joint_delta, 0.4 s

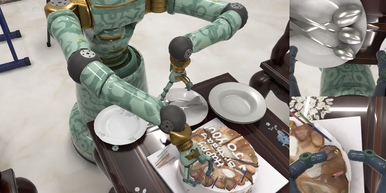R joints 113 9 -107 47 -95 40 -51, 704 -20 118, 62 22 -75, 17 -97 -14, 20, tips 0 -16 85, 0 15 84. L joints 108 41 -90 121 87 -90 170, 404 83 105, 0 0 -100, 0 -100 0, 83, tips 0 50 96, 0 -49 97. Torso joints 32. Camera 944 -296 728, -64 32 -70, 45 90 0

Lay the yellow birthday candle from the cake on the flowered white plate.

R502503499506498501504498t500503500i500498500
